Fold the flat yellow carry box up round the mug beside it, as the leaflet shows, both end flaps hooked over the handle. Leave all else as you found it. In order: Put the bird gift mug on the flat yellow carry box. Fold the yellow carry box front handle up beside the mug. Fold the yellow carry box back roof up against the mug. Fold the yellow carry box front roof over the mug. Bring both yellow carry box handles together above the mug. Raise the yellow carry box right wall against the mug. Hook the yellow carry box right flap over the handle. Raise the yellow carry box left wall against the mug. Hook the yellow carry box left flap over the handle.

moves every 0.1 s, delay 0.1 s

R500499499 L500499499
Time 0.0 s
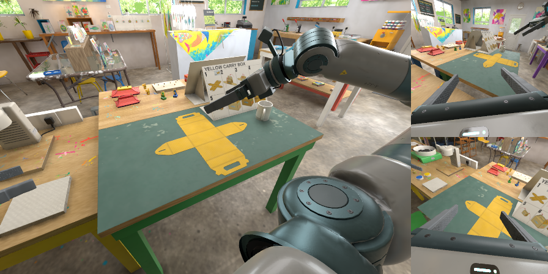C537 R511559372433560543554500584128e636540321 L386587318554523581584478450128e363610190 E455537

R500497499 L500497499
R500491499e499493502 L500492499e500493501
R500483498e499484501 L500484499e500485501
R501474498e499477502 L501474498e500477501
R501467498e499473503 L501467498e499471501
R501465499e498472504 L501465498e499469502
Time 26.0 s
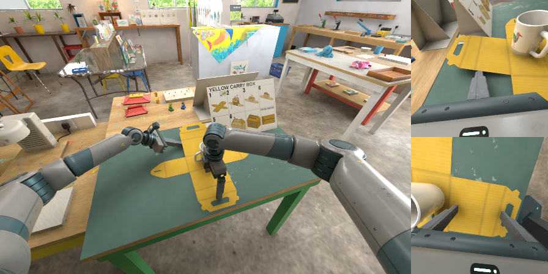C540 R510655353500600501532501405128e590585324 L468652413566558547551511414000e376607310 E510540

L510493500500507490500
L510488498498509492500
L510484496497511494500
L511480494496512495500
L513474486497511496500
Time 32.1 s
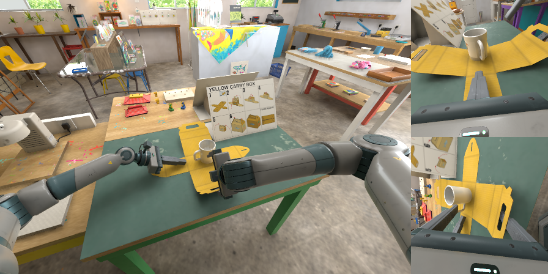C540 R510636354481577561523564427128e606577320 L477653382582548530534501406000e367611296 E510540

hold
hold
L493504506499501502500
L486499516499502502500
L477492530
L472487541499503502500
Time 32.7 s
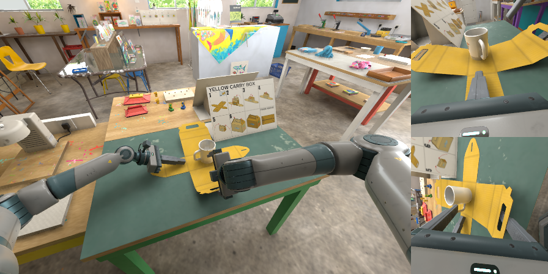C540 R510636354481577561523564427128e606577320 L474653384582549529533500406000e368610298 E510540

L472487550
L474491556
L477498559
L479501561
L484504561
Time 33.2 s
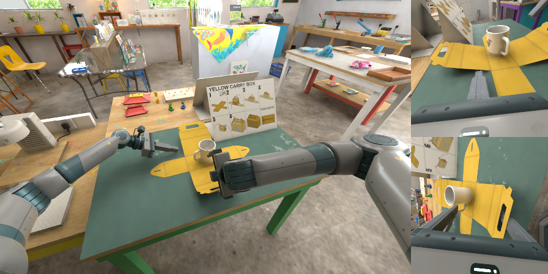C540 R510636353481577561523564427128e606577319 L463650405583550526530500405000e378610309 E510540

L491504559
L511502547
R500497500 L529498533
R498484508500499500500 L532487515
R495468518500498500500 L524476503
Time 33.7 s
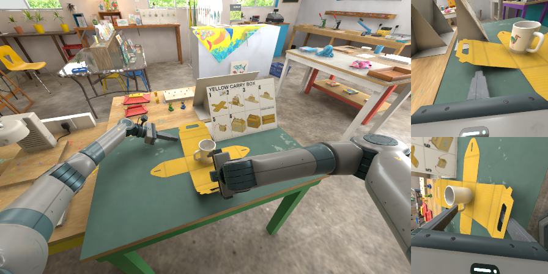C540 R509636353481577561523564427128e606576319 L465651424583549526530500405000e394608323 E510540

R492457527499498500500 L513466495
R489454531498499500500 L508462490
R488457536498499499500 L508460483500500501500
R488461540498500499500 L510458475499500502500
R487468541 L511458467499500502500
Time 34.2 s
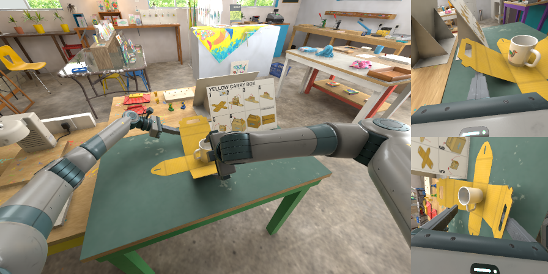C540 R506620365481578559525562426128e603563322 L470638422582550527531500405000e388603322 E510540

R488474538499500500500 L512461461499500503500
R491483526 L513467458
R496490514 L513474459499501502500
L510483470
L507491482499501501500
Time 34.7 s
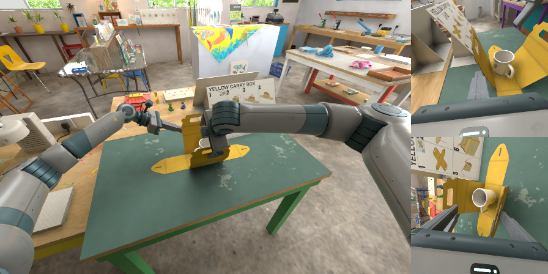C540 R502612377481580558525561425128e598558324 L475625407580554527532500405000e377597316 E510540

hold
hold
hold
hold
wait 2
R500500499
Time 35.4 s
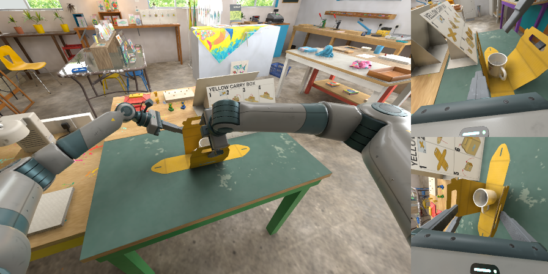C540 R502612377481579558525561425128e598558324 L476624405580554526531500405000e376597316 E510540

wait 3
R499499507 L503498492500501501500
R496498514499501500500 L506497486500502501500
R493497523498502500500 L507496482
R491496527497502499500 L507495483500502501500
R491496528497502499500e479495507 L504496488
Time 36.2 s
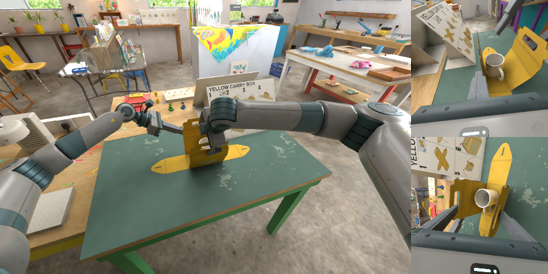C540 R500612383483581556524559423128e594557325 L477623401580555524529500404000e375597315 E510540

R492497527497502499500e478494506 Le500498500
R494499523493501498500 L502498496
R495502519488501497500
R497504513483500495500
R497506509480500494500
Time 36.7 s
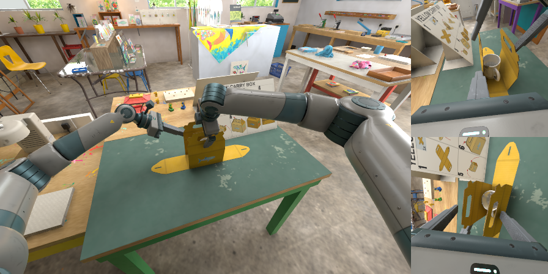C540 R497613392486587548525550417128e584555328 L478623399580556524529500404000e374596315 E510540

R498507504478500494500
R499508501477500494500
R500508498477500494500
R501508496478500494500
R501507493480500494500
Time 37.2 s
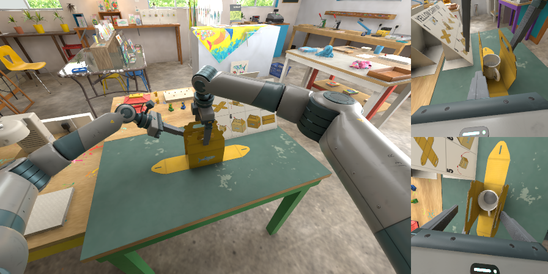C540 R497616394495598519528520406128e567554330 L478623399580556524529500404000e374596314 E510540

R502506491483500495468
R503505490488500497500
R504504489494500498460 L499498499
R503504491498500499474 L488498504500500501500
R503504495500500500460 L474498510499500503500
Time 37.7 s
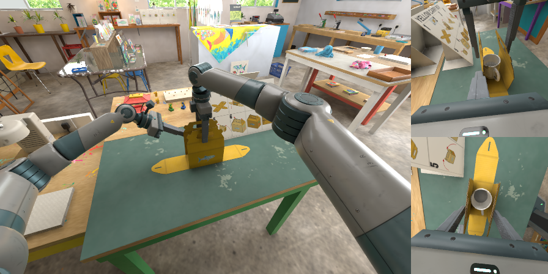C540 R497619391500600500529500404072e558555330 L478623399580556524528500404000e374596314 E510540

R502504497500500500500 L456498517499500504500
R501504498500500500490 L446498521499500505500
R501506498500500500490 L447499521499500505500
R501505499500500500490 L457498517499500504500
R501507499500500500490 L473499510
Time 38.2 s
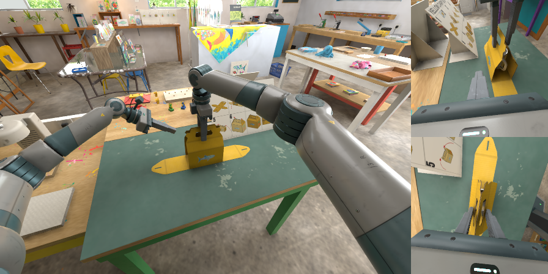C540 R498621391500600500529500404030e558556330 L460623406577560523528500404000e372592314 E510540

R501506499500500500490 L486499505
R501508499500500500490
R501507499500500500490
R501509499500500500490
R501508499500500500495
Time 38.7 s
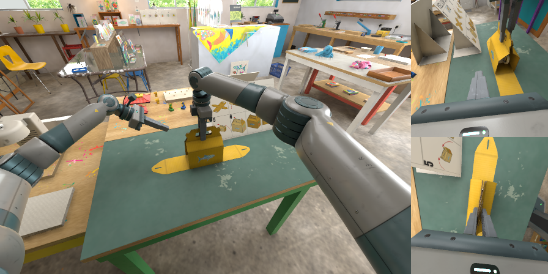C540 R498622391500600500529500404012e558557330 L455623408576561522528500404000e372591315 E510540

R501512499
R501513498500500500503
R501514498
hold
hold
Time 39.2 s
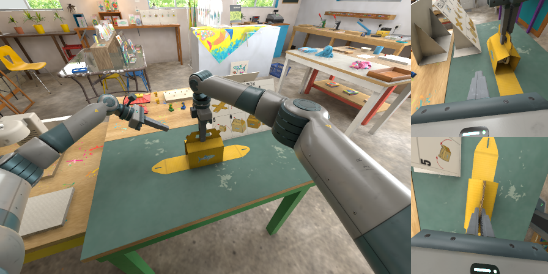C540 R498626391500600500529500404006e558560330 L455623408576561523528500404000e372591315 E510540

hold
hold
R501499499
hold
R501499499
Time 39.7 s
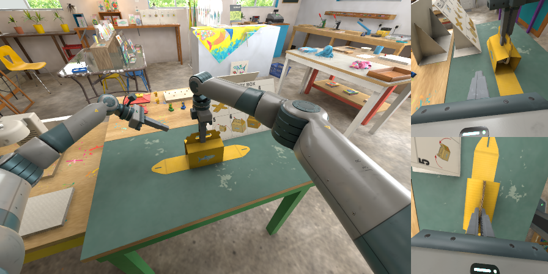C540 R498626391500600500529500404006e558560330 L455623408576561522528500404000e372591315 E510540

hold
hold
hold
R501503498
R501505498
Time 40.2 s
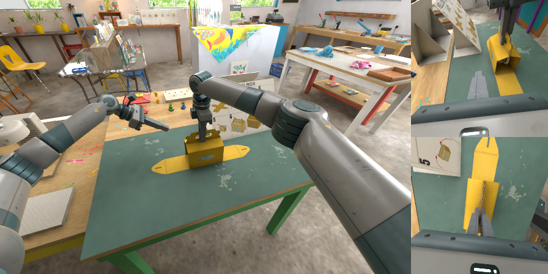C540 R498626391500600500529500404006e558559330 L455623408576561522528500404000e372591315 E510540

R501509498
R501513498
R501515499
R501515499
hold
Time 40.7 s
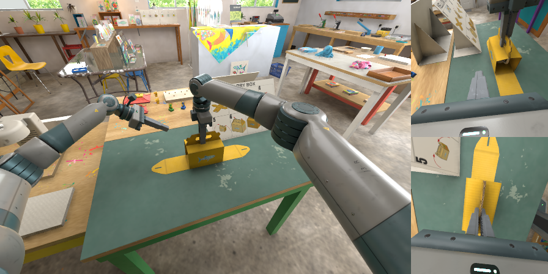C540 R498629391500600500529500404006e558562330 L455623408576561522528500404000e372591315 E510540

R501507498501500500495 L501499499
R501506498
R501507498
hold
hold
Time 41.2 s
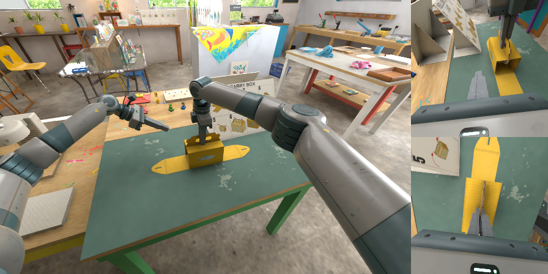C540 R498630391500600500529500404003e559562330 L455623408576561523528500404000e372591315 E510540

hold
hold
hold
R501496499 L502499500
R501485499 L503499500500501500500
R501472499 L504499500500502500500
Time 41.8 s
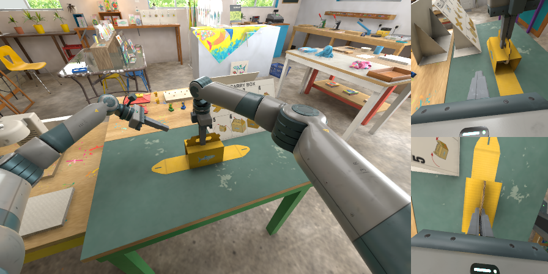C540 R498629391500600500529500404003e559562330 L455623408576561522528500404000e372591315 E510540

R501462498 L506499499500503500500
R502457496500499500500 L510499497500503501500
R503458493500496500500e500476500 L516500493501504501500
R506466488500490500500e509479499 L526502484501505501500
R509477482500484500500e516488500 L536504476501505501500
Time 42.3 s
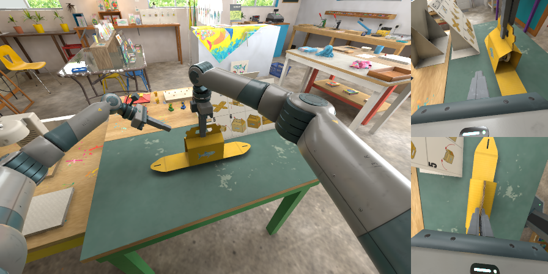C540 R498615389500600500532500405003e561553330 L460624407576562519524500403000e374592316 E510540

R512488477500480500500e524495499 L543505473501505502500
R513493474500477500500 L547505474501506502500
R514497472500476500500 L547506478500506502500
R513498472499476500500 L545505483500507502500
R512498472499475500500 L542506488500507502500
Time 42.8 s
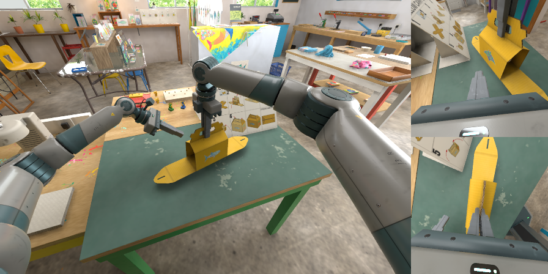C540 R503612380500600501559501420003e572552329 L477626398576564513516502401000e378594319 E510540

R513498472499475500500 L538506493500508502500
R513498472500475500500 L533507498500508502500
R513498472500476500500 L528506503500509502500
R513498472500476500500 L522506507500509502500
R513498472500475500500 L516506510500510502500
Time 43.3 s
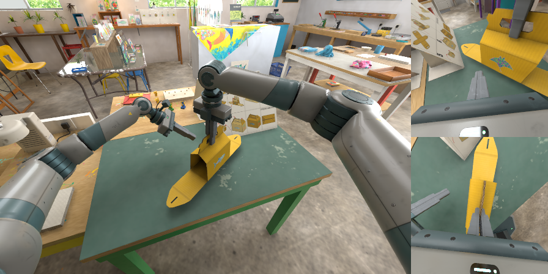C540 R507612369500600500583500444003e582553328 L490629398575566504504502400000e389596326 E510540

R513498473500475500500 L509507513500510502500
R513498473500476500500e521501495 L503507515500510502500
R512498475499478500500e516499496 L498508517499511502500
R511498478499481500500 L497511518499511503500
R509498482500485500500 L505523514499509503500
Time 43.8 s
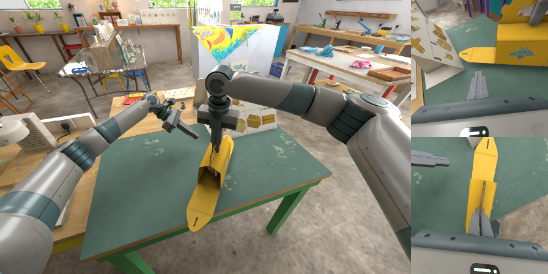C540 R512612359500600500596500473003e590553326 L491633405574567492489500401000e402594334 E510540

R507498487500489500500 L515534509500506503500
R504498491500493500500 L523541504501503503500
L526541501501501503500
L523534500501500503500
L518526499
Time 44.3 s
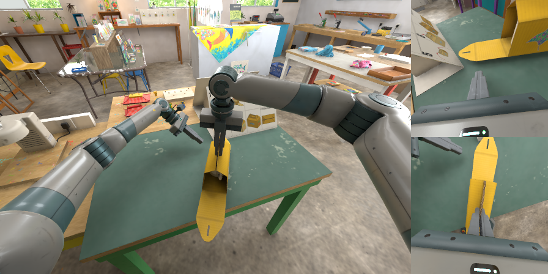C540 R513612356500600500599500483003e592553325 L498647407571570488484500401000e414597338 E510540

L512515499
hold
hold
hold
hold
L512500497
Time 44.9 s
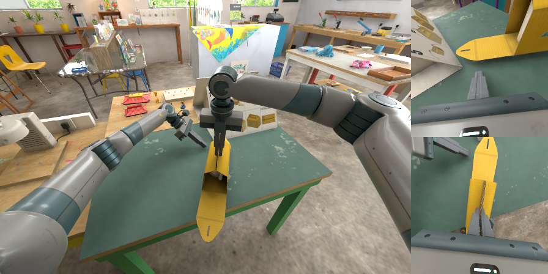C540 R513612356500600500599500484003e592553326 L501651407570571488484500401000e417599338 E510540

R501500499 L522502495
R501510499 L530503493
R502523499 L530503494
R503535498 L522502495
R504541498 L512498496
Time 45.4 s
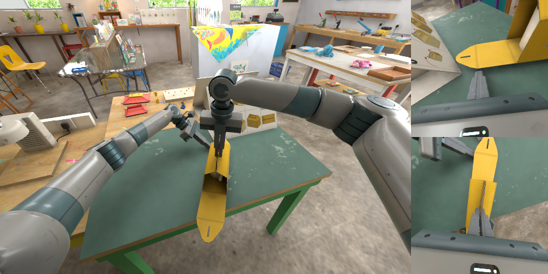C540 R513616356500600500599500483003e593557326 L510652406570571488484500401000e422600339 E510540

R507539497 L504487492500500499500
R508532496 L502474485500500498500
R507523496 L504463473499500493500
R505514497 L507458463498500489500
L507464462498501487500
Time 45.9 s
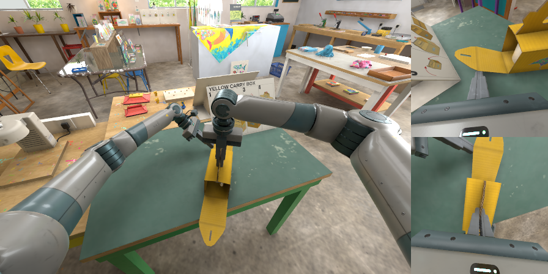C540 R516629356500600500598500483003e595564325 L512645401572568489484500401000e415600337 E510540

L504473468498501487500
L502483480
hold
hold
L501499498499500499500
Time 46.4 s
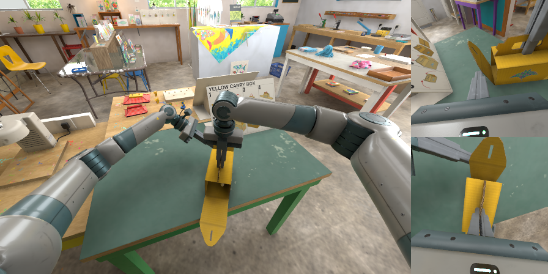C540 R516629356500600500598500483003e595565325 L513636392580558487484501401000e408604333 E510540

L501499499
hold
L502496494500500498500
R502504498 L504490484499500494500
L506482476499500492500
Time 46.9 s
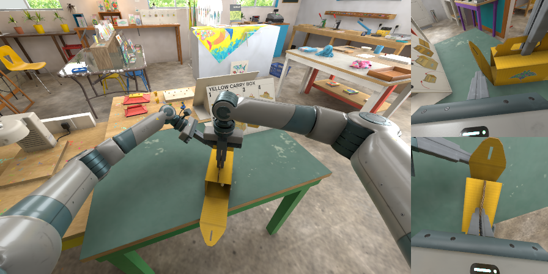C540 R516629356500600500598500483003e595565325 L513636391581557487484500401000e407605332 E510540

L508474473499500493500
L508469476499500495500
L506467482
L504469487499501498500
L502472489500501498500
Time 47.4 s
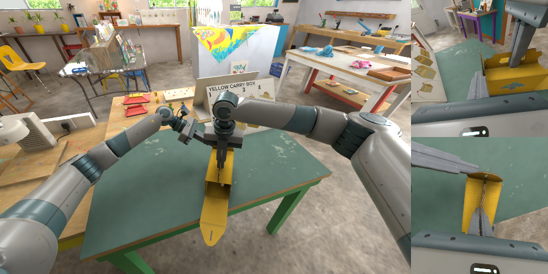C540 R516629356500600500598500483003e596565325 L516626383585550486484500401000e402605329 E510540

L501478488500501498500
L500484487500500498500
L500489487499500498500
L500493487499500498500
L500495489
